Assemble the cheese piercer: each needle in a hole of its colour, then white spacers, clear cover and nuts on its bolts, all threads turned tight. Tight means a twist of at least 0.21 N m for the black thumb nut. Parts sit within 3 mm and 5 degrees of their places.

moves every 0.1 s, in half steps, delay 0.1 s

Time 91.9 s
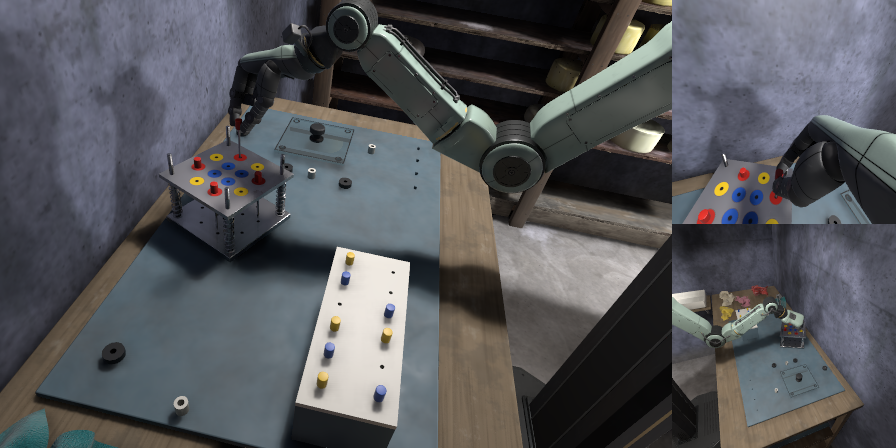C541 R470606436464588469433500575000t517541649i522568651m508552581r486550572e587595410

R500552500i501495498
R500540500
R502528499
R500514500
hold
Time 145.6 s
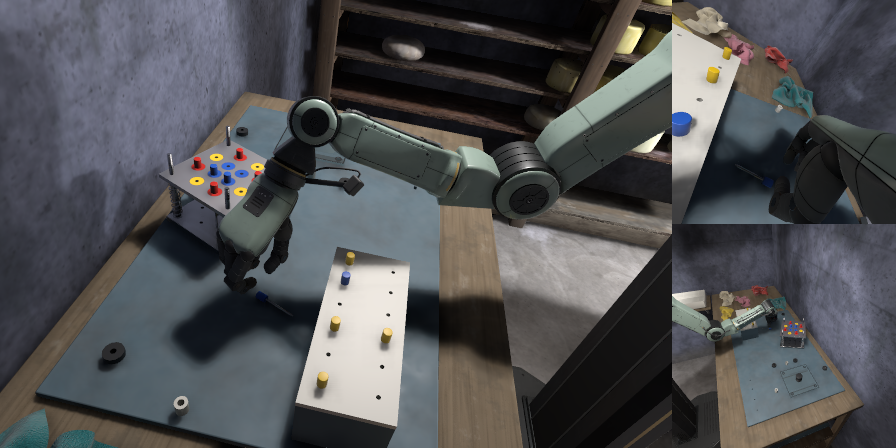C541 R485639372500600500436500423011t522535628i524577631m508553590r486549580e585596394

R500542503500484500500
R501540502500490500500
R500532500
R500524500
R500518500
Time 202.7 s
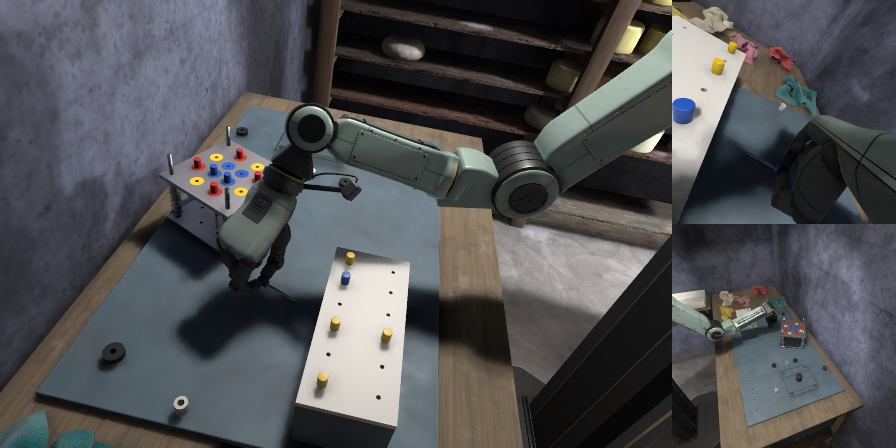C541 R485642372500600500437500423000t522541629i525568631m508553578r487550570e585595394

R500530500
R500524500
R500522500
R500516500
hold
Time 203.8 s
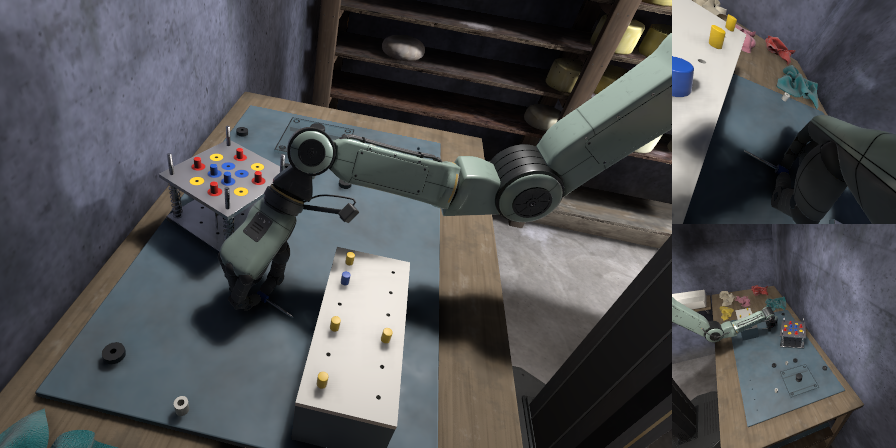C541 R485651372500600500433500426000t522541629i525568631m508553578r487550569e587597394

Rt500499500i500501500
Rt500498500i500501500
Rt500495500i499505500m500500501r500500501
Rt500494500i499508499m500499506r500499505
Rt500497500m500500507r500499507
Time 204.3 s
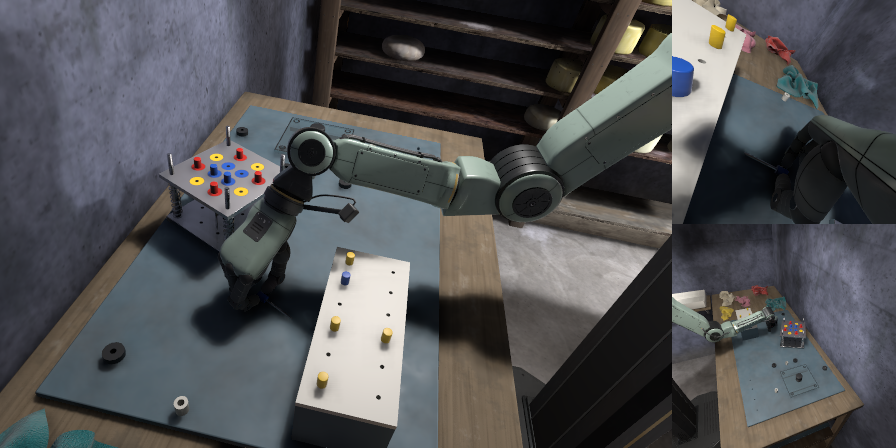C541 R485651372500600500433500426005t522538629i524571631m508553578r487550569e587597394

Rm500500507r500499507
Rm500500506r500499505
hold
Rr500500502
Rm500500501
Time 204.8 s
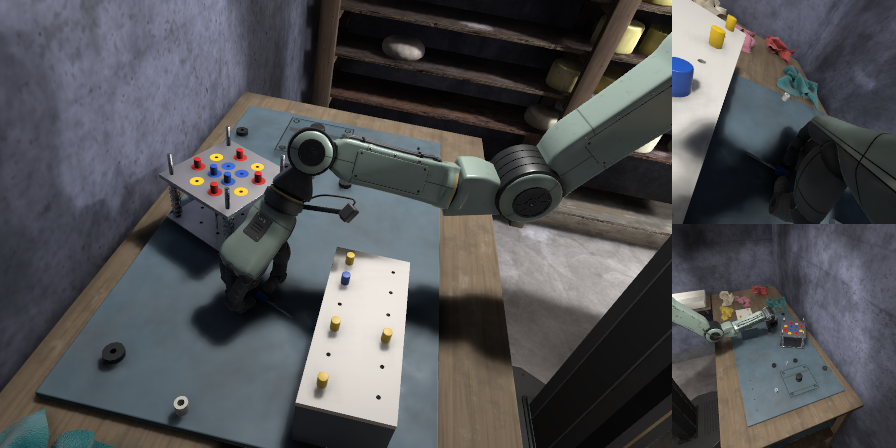C541 R485650372500600500433500426011t522535629i524577630m508553589r487548579e587597394

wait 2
R500492500
R500478500
R500464500
R502454499
R500454500
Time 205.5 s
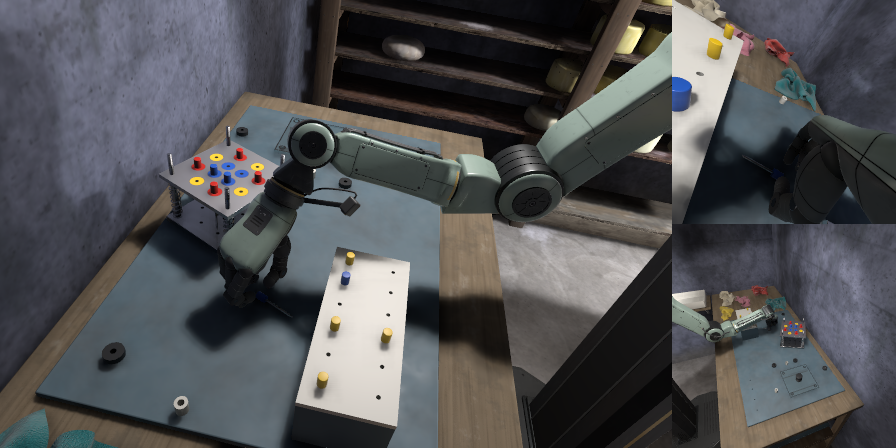C541 R485646372500600500433500426011t522535629i524577630m508552589r487549579e587597394

R500460500
R500472500
R500488500
hold
hold
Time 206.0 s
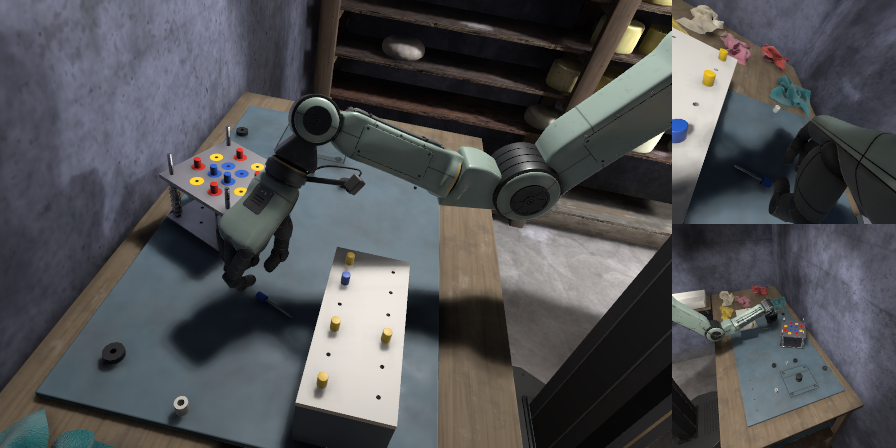C541 R485637372500600500433500426011t522535629i524577630m508552589r487549579e586596394

R500514500500494500500i500501500
R500530500500490500500
R498540501500488500500
R500542503498488501500
R500538503
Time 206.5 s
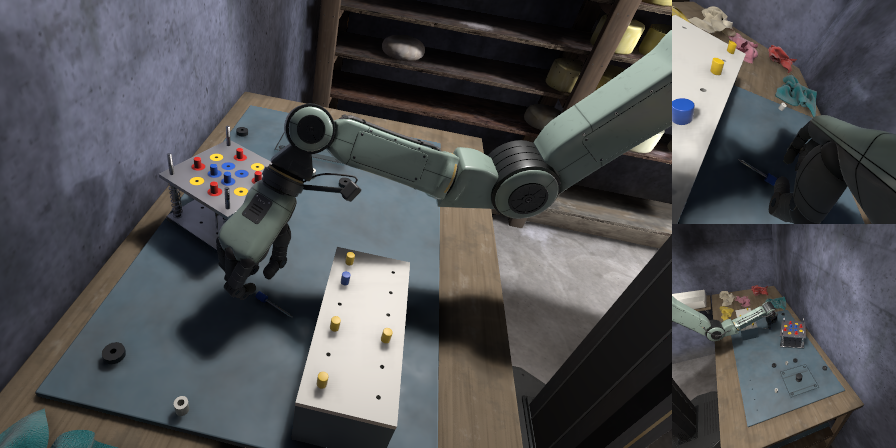C541 R485643372500600500438500421011t522535629i524578630m508553589r487549579e584595395

R500532500500498500500
R500524500
R502516499
R502510499
hold
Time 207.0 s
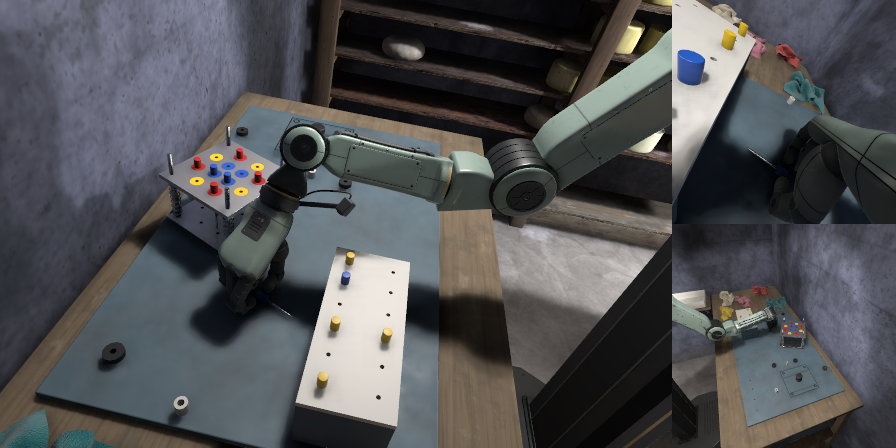C541 R485651372500600500441500419011t522535629i524578630m508553589r487549579e584595395

hold
Rt501502500i500498500
Rt500505500i500495500
hold
Rt500503500i501495500
Ri500495500
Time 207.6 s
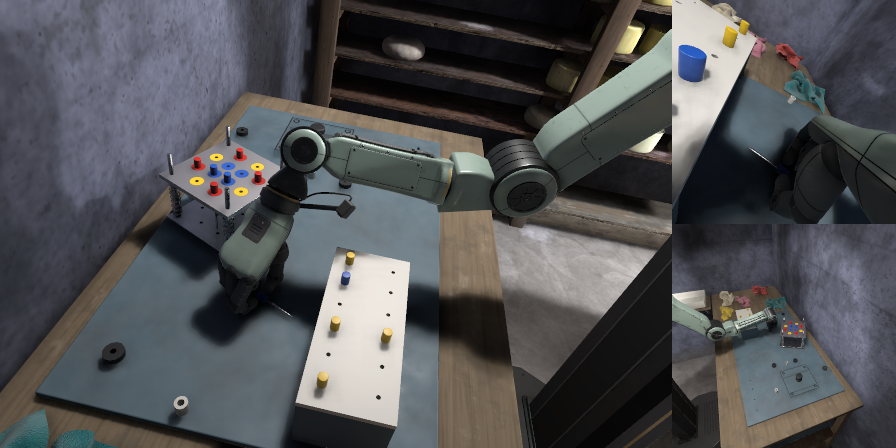C541 R485651372500600500441500419005t522539629i524574631m508553589r487549579e584595395

Ri500495500
Rt500502500i500495500
Rt500504500i501495500
Rt500500499i500499499
R501500502t501502498i501498498m500500498r500500498
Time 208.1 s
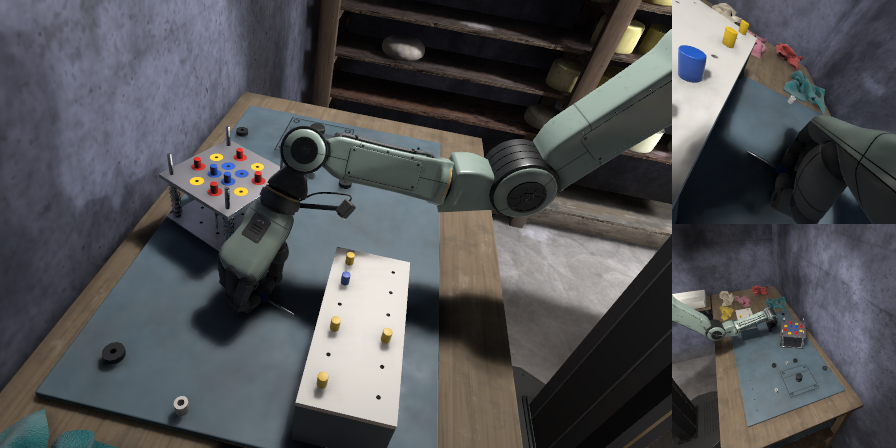C541 R485651372500600500441500419001t522541629i524568631m508553589r487549579e584595395

Rt501503498i501497498m500500496r500500496
R498490501t500504498i500496498
R500482500m500500496r500500496
R500478500m500500496r500500497
R500478500m500500496r500500497
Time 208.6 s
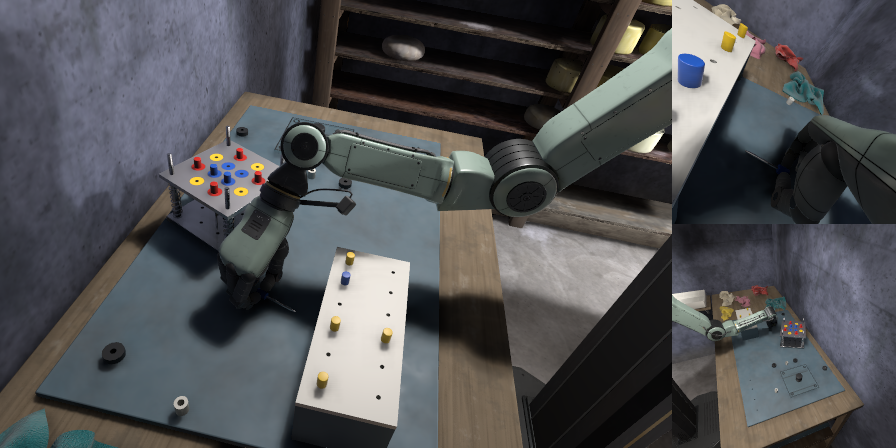C541 R485649372500600500441500419000t522541628i525568630m508553585r487549575e584595395

R500470500500502500500m500500496r500501497
R500466500500504500500
R502474499500506500500m500501497r500501498
R502488499500510500500
R500512500500510500500r500501498
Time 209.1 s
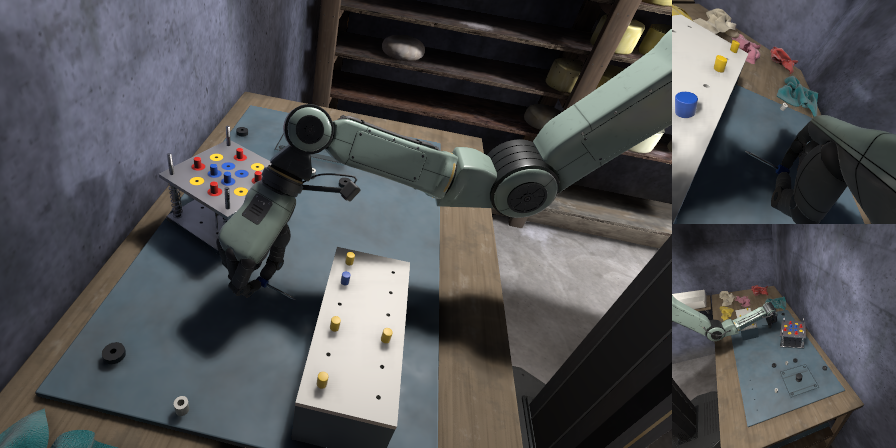C541 R485642372500600500438500421000t522541628i525568630m508553579r487550571e585595395

R499532498500508500500
R500536500
R500526500500502500500
R500522500
R502518499
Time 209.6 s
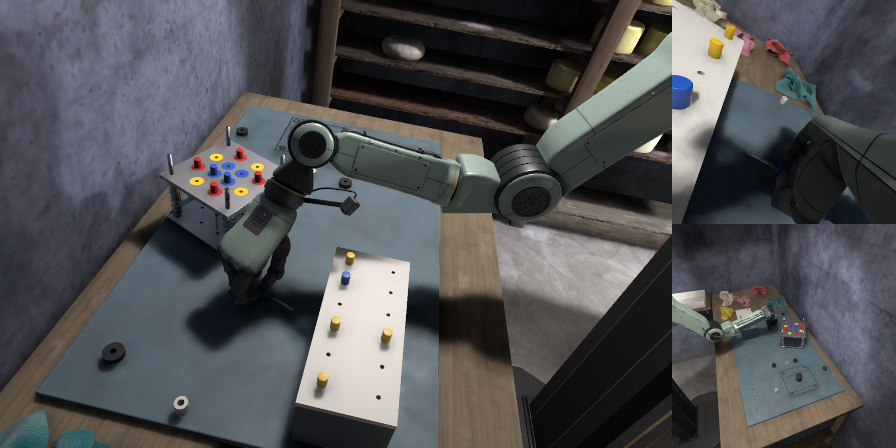C541 R485648372500600500434500425001t522541628i525568630m508554578r487551569e587597394

R502510499
R500504500
hold
hold
Rt501503499i501497499
Rt500501500i500499500
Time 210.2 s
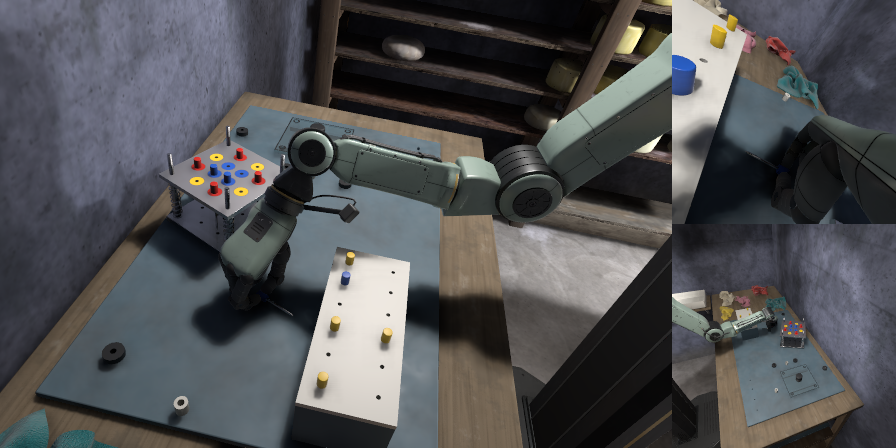C541 R485651372500600500434500425001t522541628i525568630m508554578r487551569e587597394

Rt500499500i500501500
hold
Ri500501499
Rt500499500i500501500
Rt500497500i499503500
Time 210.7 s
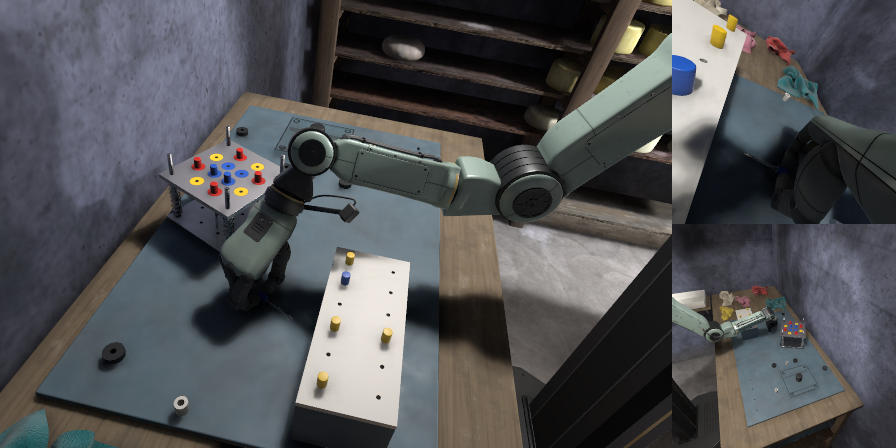C541 R485651372500600500433500425002t522540628i524569630m508554578r487551569e587597394

Rt500494500i499507500m500499503r500499503
Rt500496500m500499507r500499506
Rm500500507r500499507
Rm500500507r500499506
Ri500501500m500500505r500499505
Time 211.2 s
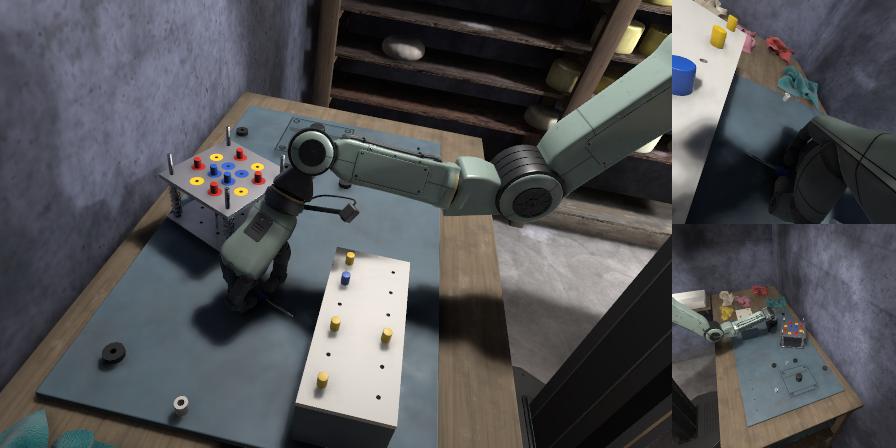C541 R485651372500600500433500425010t522535628i523576630m508553584r487549574e587597394

Rm500500503
hold
R500498500m500500501
hold
R500498500
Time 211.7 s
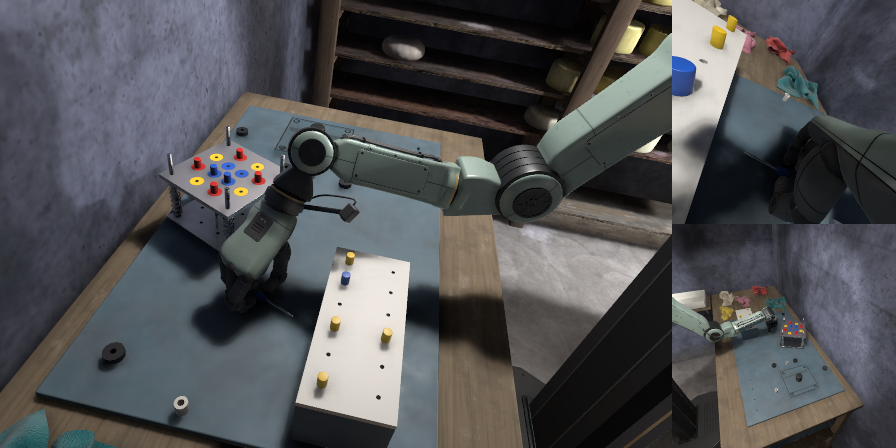C541 R485650372500600500433500425011t522535628i523577630m508553589r487548579e587597394

R500486500
R500470500
R500458500
R500452500
R500456500
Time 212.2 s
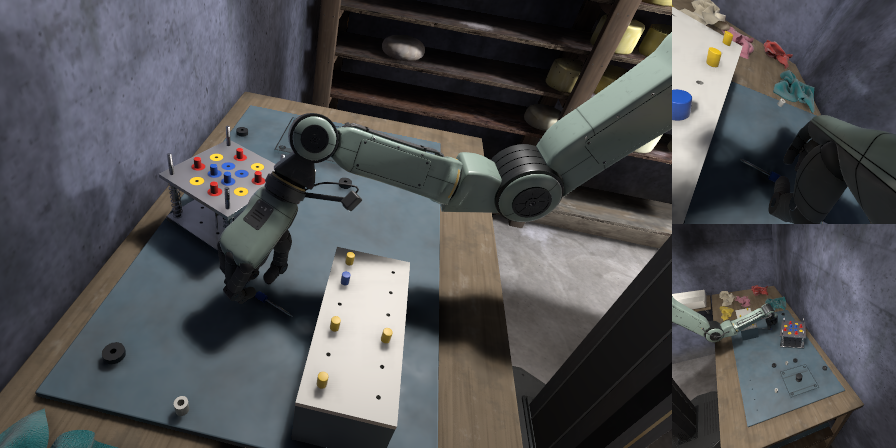C541 R485643372500600500433500425011t522535628i523577630m508553589r487548579e587597394

R500466500
R500482500
hold
hold
R498514501500496500500i500501500
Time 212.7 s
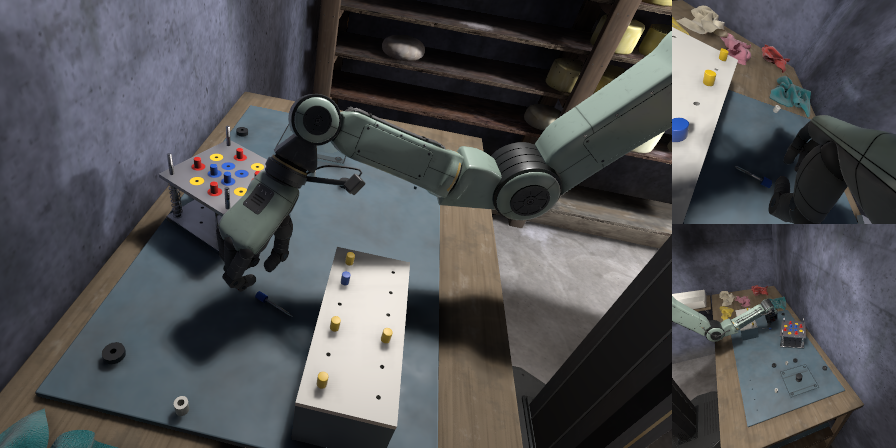C541 R485637372500600500433500425011t522535628i523577630m508553589r487548579e586596394

R497530502500490500500
R497540502500486500500
R498540504500486500500
R500538503500492500500
R500532500
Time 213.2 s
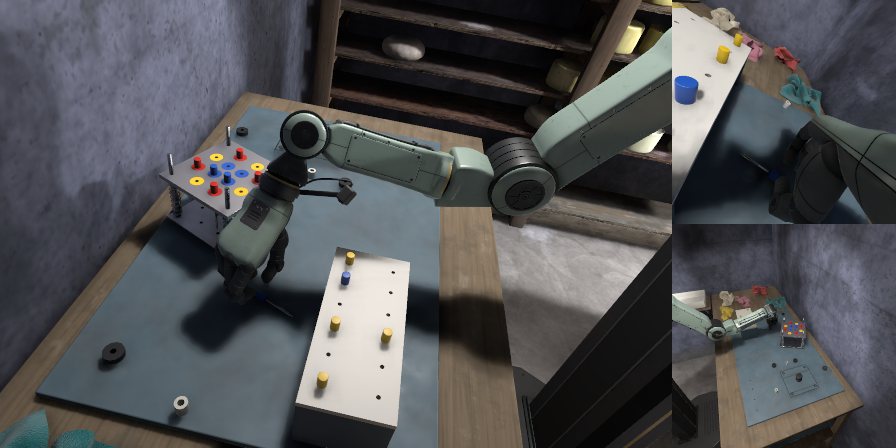C541 R484646373500600500441500419011t522535628i523578630m508553590r487548579e584594395

R500524500
R500518500
hold
hold
hold
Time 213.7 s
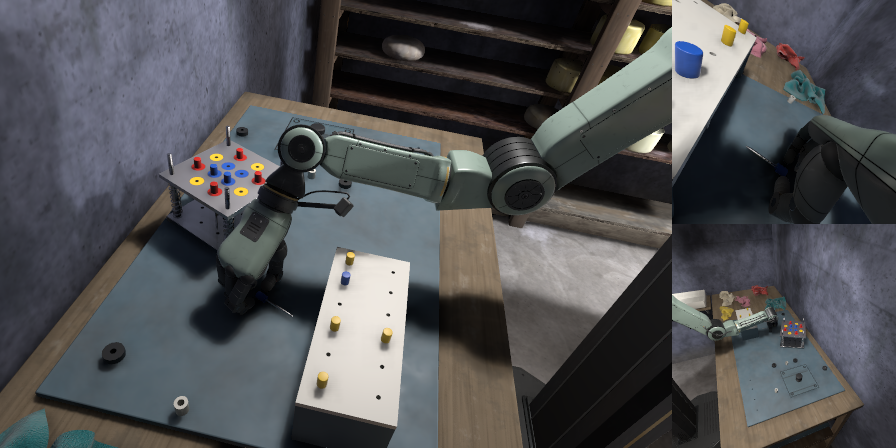C541 R484651372500600500441500419011t522535628i523578630m508553590r487548579e583594395

hold
Rt500503500i500497500
Rt500505500i500495500
hold
Ri500495500
Ri500495500
Rt500501500i500495500
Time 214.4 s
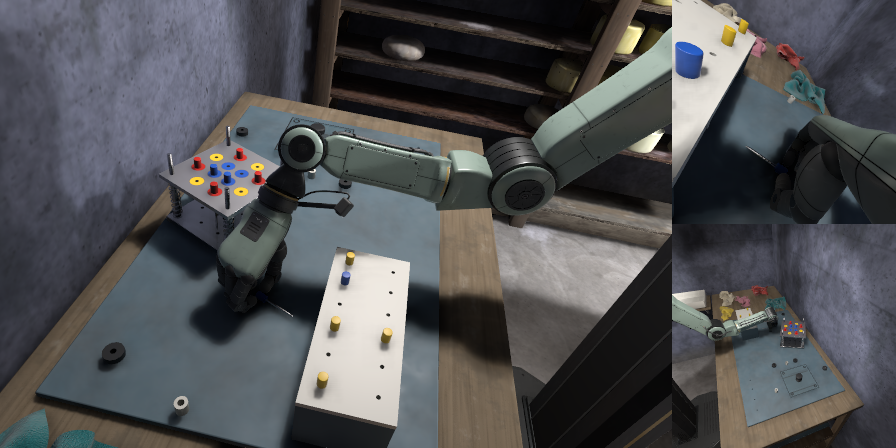C541 R484651372500600500441500419004t522540628i524573631m508553590r487548579e583594395

Rt500502500i500495500
Rt500503500i500495500
Rt501500500i500499499
Rt501502499i501498498m500500497r500500498
R501496502t501503498m500499496r500500496
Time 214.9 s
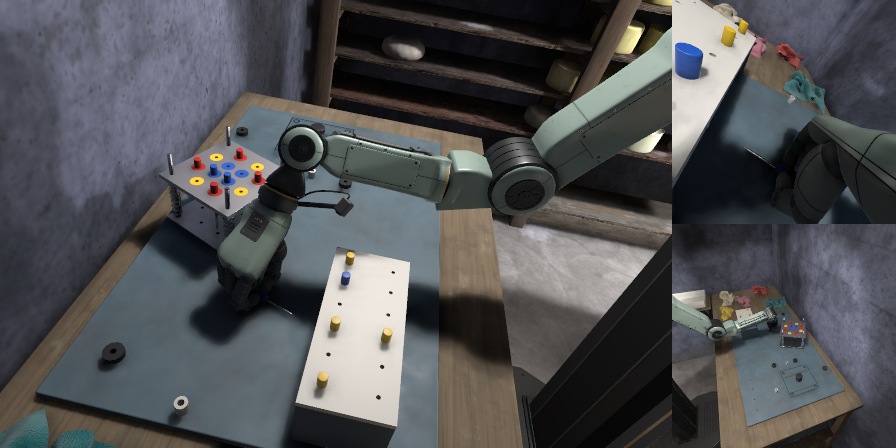C541 R484651372500600500441500419000t522541629i524568631m508553590r487548579e583594395

R501488502t500504498i500496498
R500480500i500496499m500500496r500500496
R500478500m500500496r500500497
R502474499m500500496r500500497
R499466498500502500500m500500496r500501497
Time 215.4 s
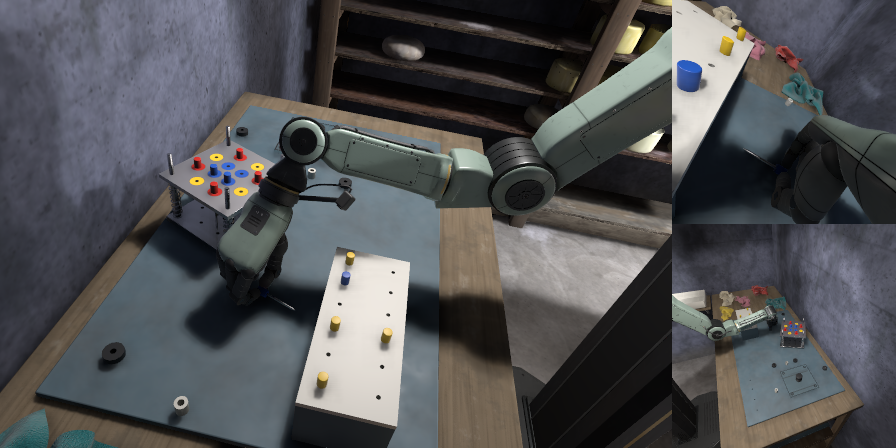C541 R484647373500600500441500419000t522541628i525567631m508552583r487549574e584594395

R500468497500506500500
R503478498500510500500
R503500498500512500500m500501498r500501498
R503526498500512500500
R502536499
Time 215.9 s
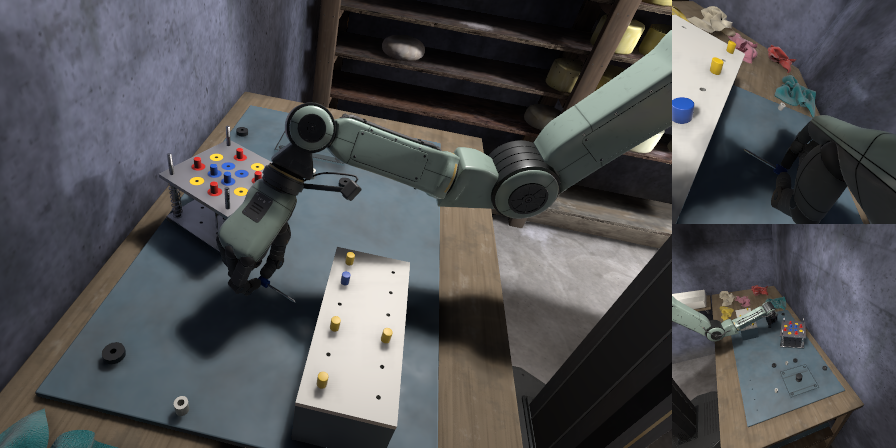C541 R485642372500600500436500423000t522541628i525567631m508553579r487550570e585596394

R502530499500502500500
R500522500
R500522500
R500516500
hold
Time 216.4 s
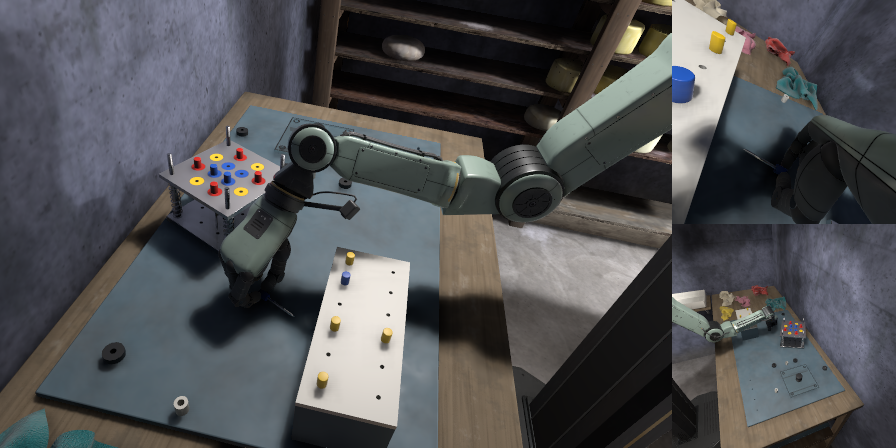C541 R485650372500600500434500425000t522541628i525567631m508553578r487550569e587597394

hold
hold
Rt500502500i500498499
Rt501500500i500499500
Rt500499500i500501500
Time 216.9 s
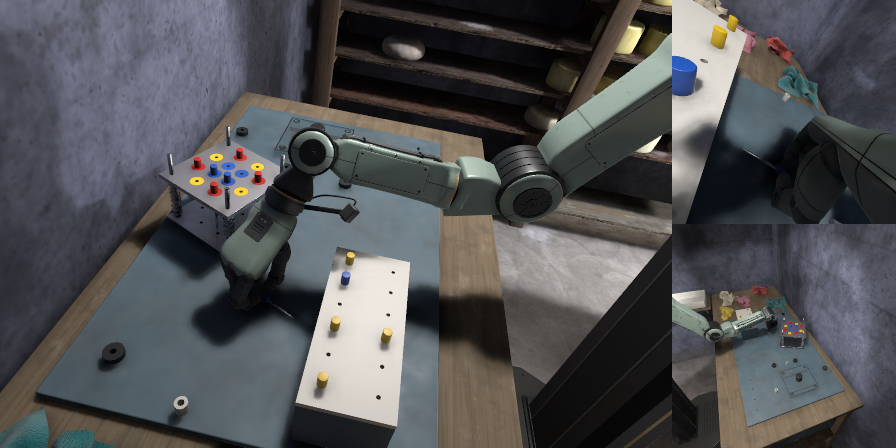C541 R485650372500600500434500425000t522541629i524567631m508553578r487550569e587597394

hold
Rt500499499i500501499
Rt500499500i500502500
Rt500495500i499505500m500500501r500500501
Rt500494501i499508500m500499506r500499505
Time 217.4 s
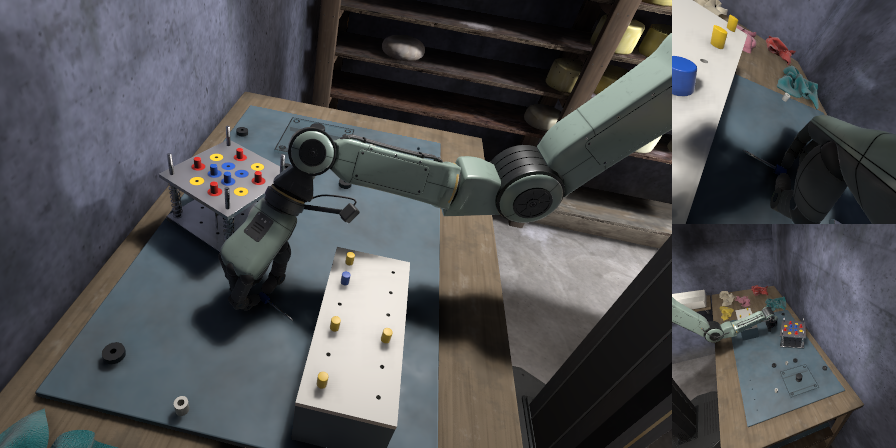C541 R485650372500600500434500425003t522539628i524570631m508553578r487550569e587597394

Rt500496500m500500507r500499507
Rt500499500m500500507r500499507
Rt500501500m500500506r500499505
hold
Rr500500502
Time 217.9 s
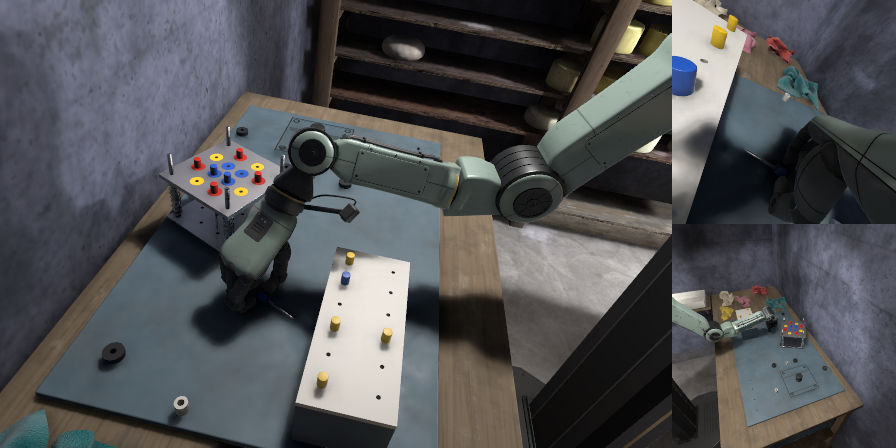C541 R485650372500600500434500425010t522535629i523577631m508552588r487548578e587597394

hold
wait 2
R500492500
R500478500m500500501
R500464500
R500454500
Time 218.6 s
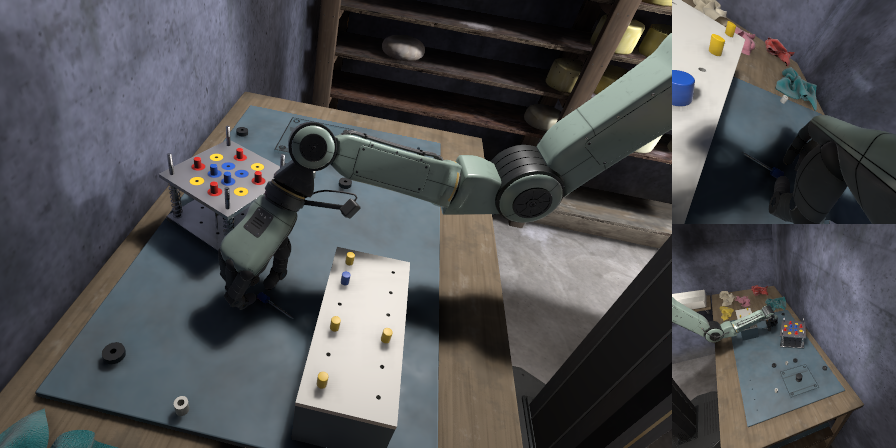C541 R485647372500600500434500425010t522535629i523577631m508552589r487549580e587597394

R500454500
R500460500
R500472500
hold
hold
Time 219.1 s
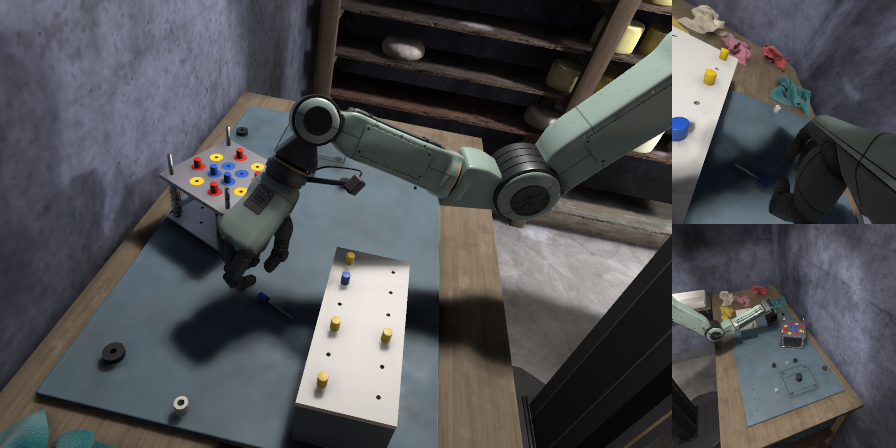C541 R485637372500600500434500425010t522535629i523577631m508552590r487549580e586596394

hold
hold
R502514499500498500500t500499500i500501500
R502530499500494500500
R502540499500490500500
R503542500500490500500
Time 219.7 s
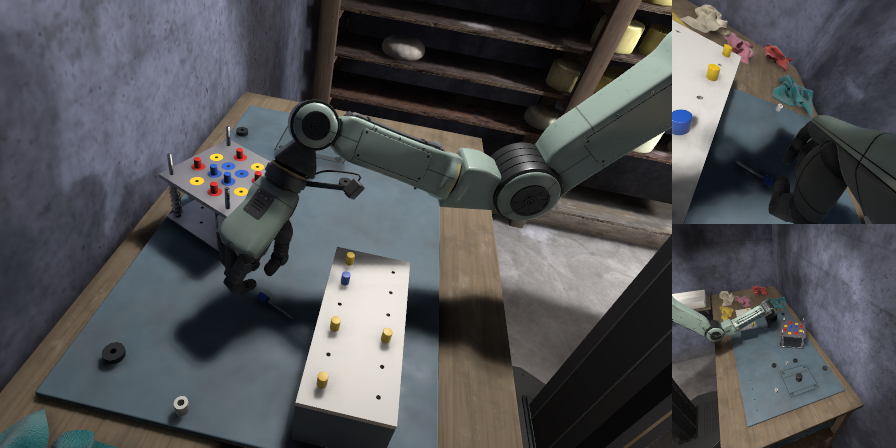C541 R485640372500600500435500424011t522535629i523578631m508552590r487549580e586596394

R503538500
R500532500500498500500
R500524500
R500516500
R500508500
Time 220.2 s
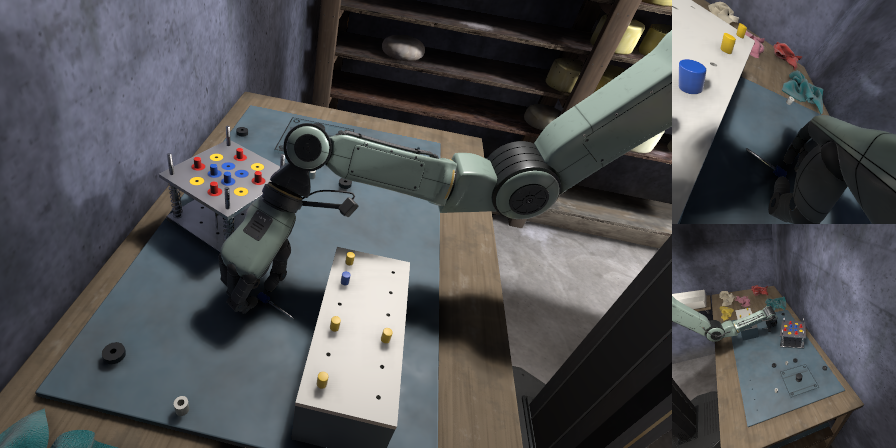C541 R485650372500600500439500421011t522535629i523578631m508552590r487549580e585596394

R500502500
hold
hold
Rt500503500i500496500
Rt500505500i500495500
Ri500495500
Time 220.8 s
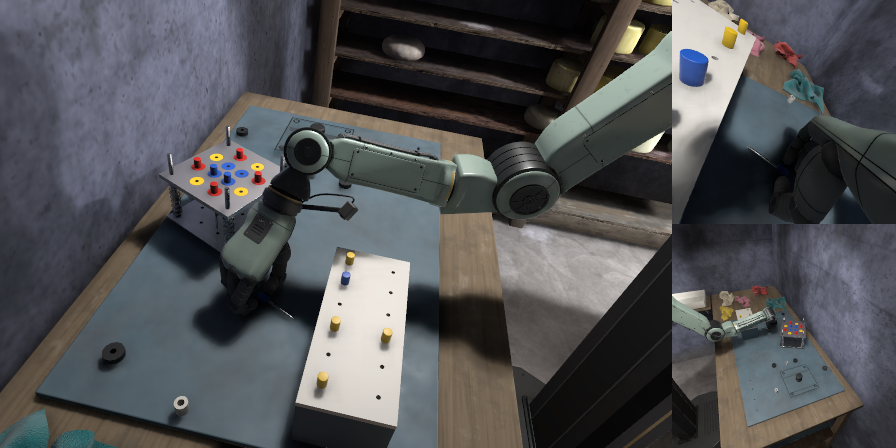C541 R485651372500600500439500421009t522536629i523576631m508552590r487549580e586596394

Ri501495500
Ri501495500
Rt500501500i500495500
Rt500503500i500495500
Rt500501500i500500499
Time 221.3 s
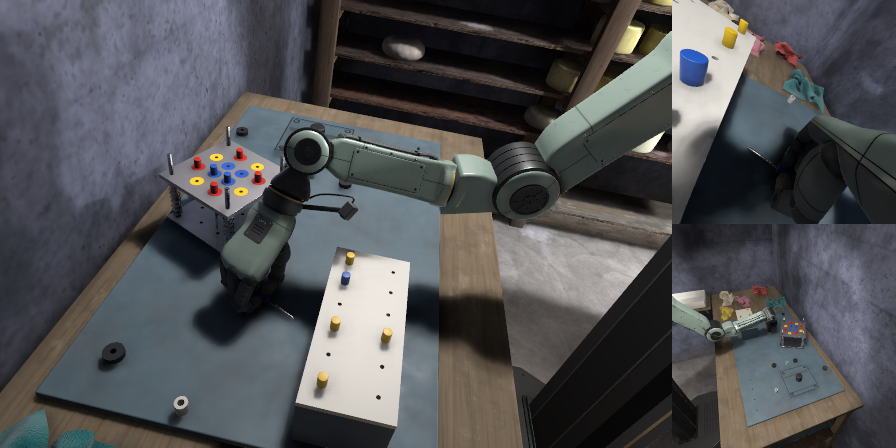C541 R485651372500600500439500421001t522540629i524569631m508552590r487549580e586596394

Rt501501499i501498499m500500499r500500499
Rt501503498i501496498m500499496r500500496
R500494500
R500486500t500504498i500496498m500500496r500500496
R500480500m500500496r500500497
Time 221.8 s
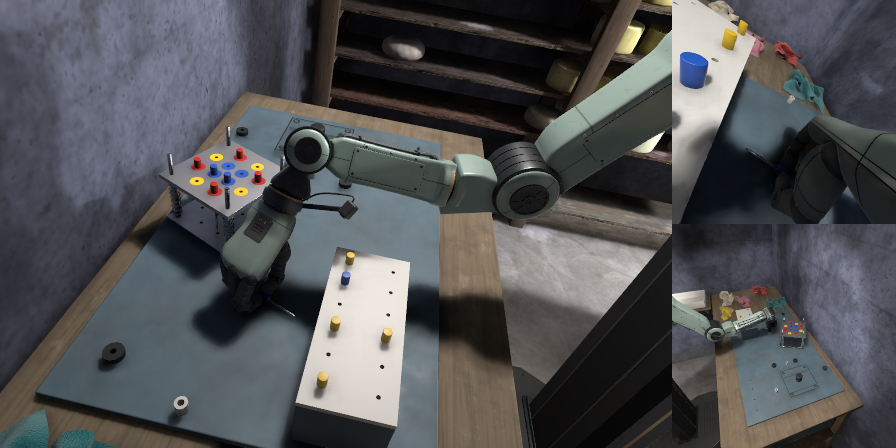C541 R485650372500600500439500421000t522541628i525567631m508552586r487549576e586596394

R500478500m500500496r500500497
R500474500m500500496r500500497
R500468500500502500500
R498470501500504500500m500501497r500501498
R498480501500508500500
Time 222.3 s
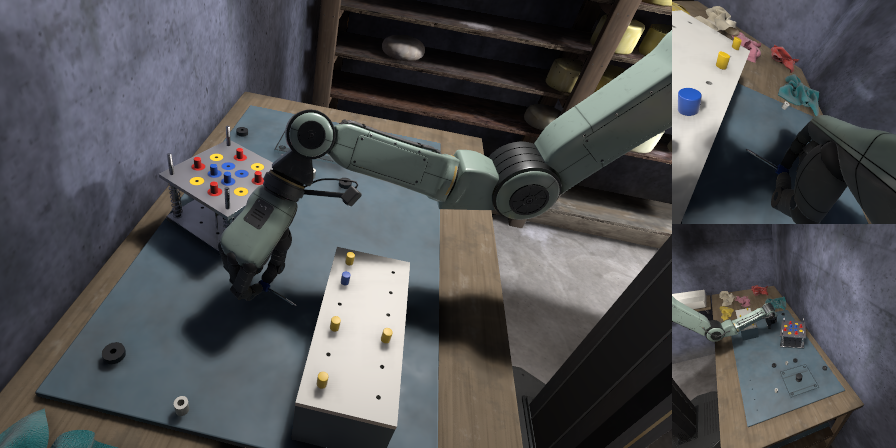C541 R485643372500600500438500421000t522541628i525567631m508552580r487549571e585596394

R497500500500510500500
R497524500499508498500m500501499r499501499
R500536500
R500530500
R500524500
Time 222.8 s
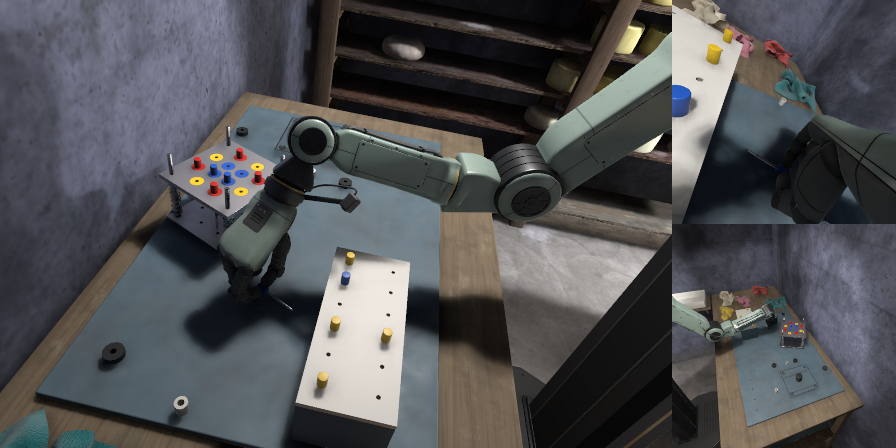C541 R485647372501600500434500425000t522541628i525567631m508554578r486551570e586596394

R500520500
R503516500
hold
hold
hold
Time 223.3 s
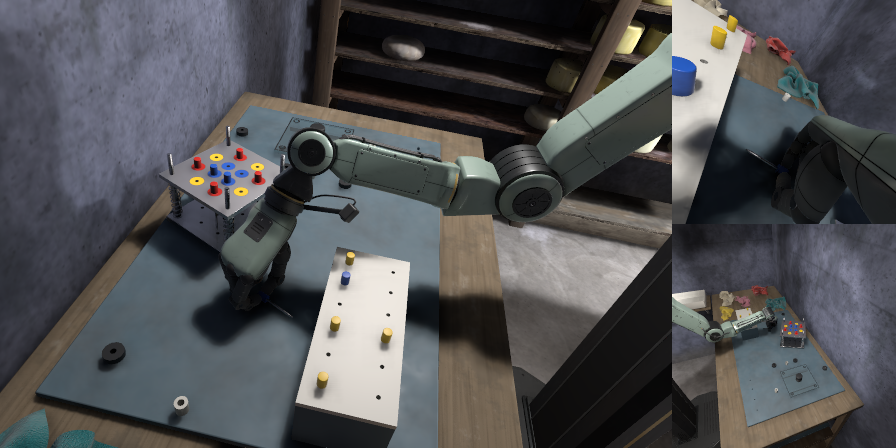C541 R485651372500600500434500425000t522541628i525567631m508554578r486551570e587597394

hold
Rt501503500
Rt500501500i500499500
Rt500500499i500501500
Rt500499499
Ri500501500
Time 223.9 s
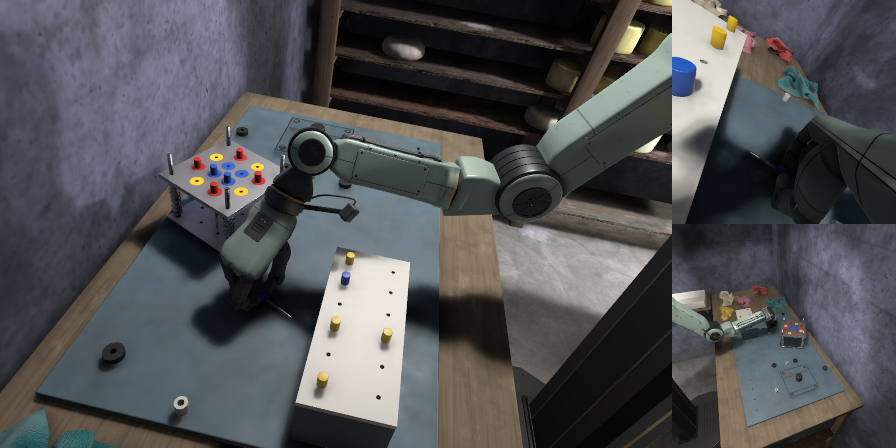C541 R485651372500600500434500425002t522540628i524568631m508554578r486551570e587597394

Rt500498500i500501500
Rt500497500i499503500
Rt500494501i499508500m500499503r500499503
Rt500496501m500499506r500499506
Rt500499501m500500507r501499506
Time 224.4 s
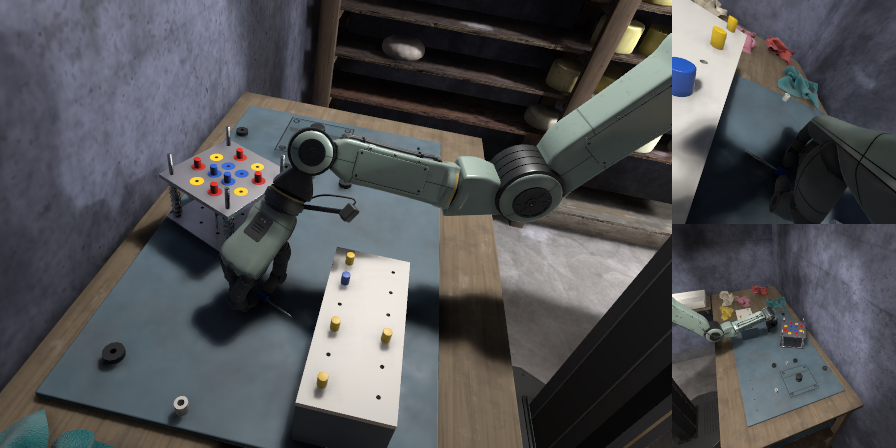C541 R485651372500600500434500425009t522535628i524574631m508553580r486550572e587597394

Rm500500507r501499506
Rm499500505
hold
Rm500500502r500500501
hold
Rr500500501
R500496500
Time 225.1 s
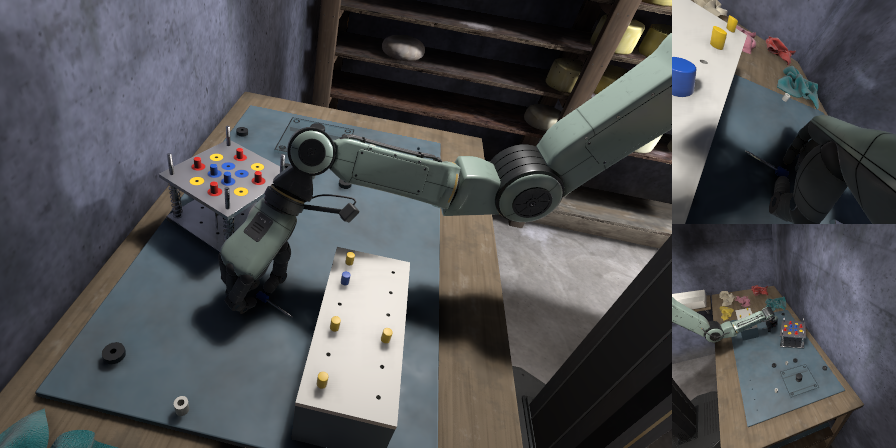C541 R485651372500600500434500425010t522535629i523577631m508553589r487549579e587597394

R500484500t501500500
R500472500
R500460500
R500452500
R500456500
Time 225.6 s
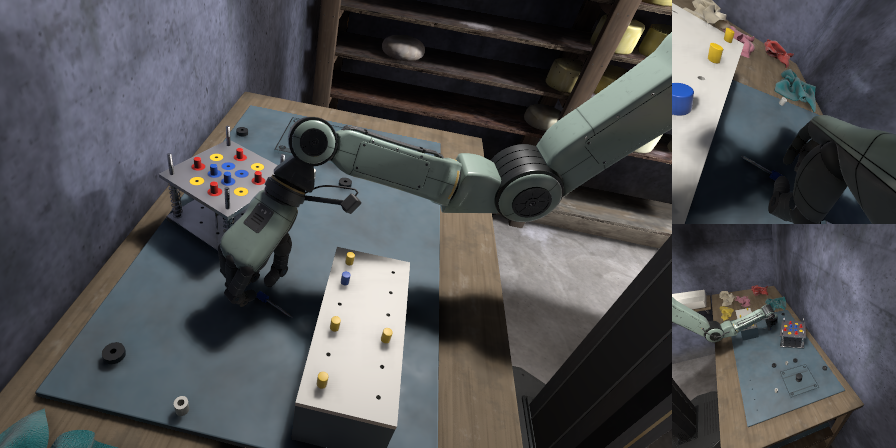C541 R485645372500600500434500425010t522535629i523577631m508553589r487549580e587597394

R500466500500500500500
R500480500
hold
hold
hold
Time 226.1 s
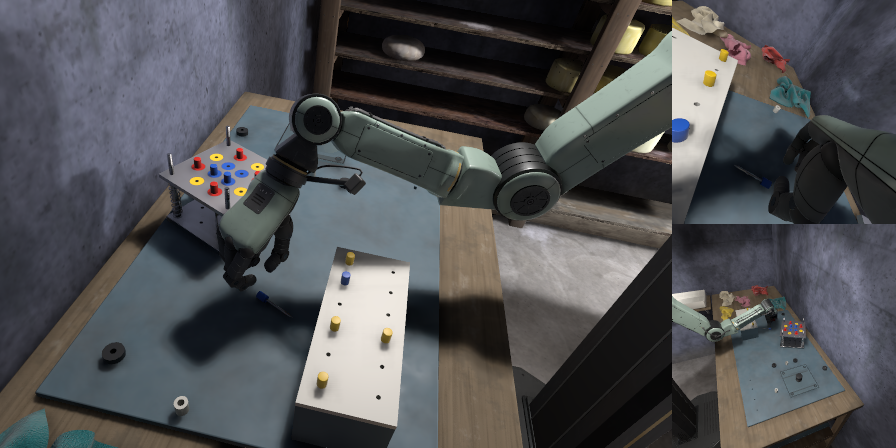C541 R485637372500600500433500425010t522535629i523577631m508553589r487549580e586596394

R500516500500496500500t500499499i500501499
R500530500500492500500
R498538501500490500500t500499500
R498542501500490500500
R501538502500494500500
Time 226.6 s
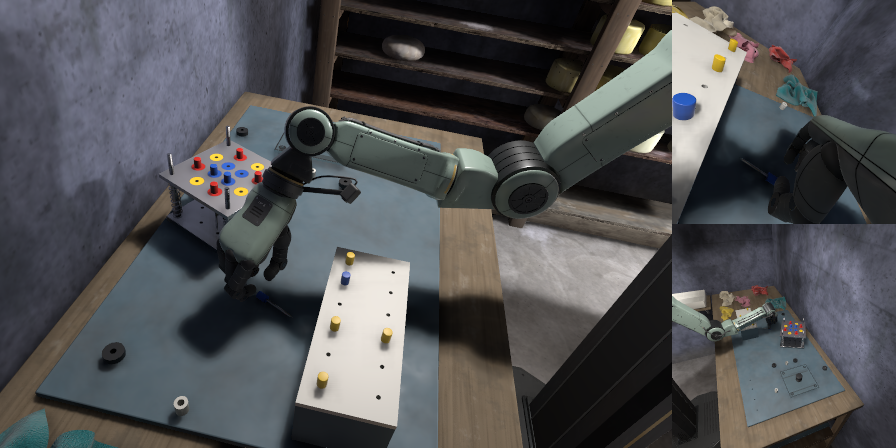C541 R485644372500600500438500421012t522535628i523578630m508553590r487549580e585595395

R501532502
R500524500
R500518500
R500508500
hold
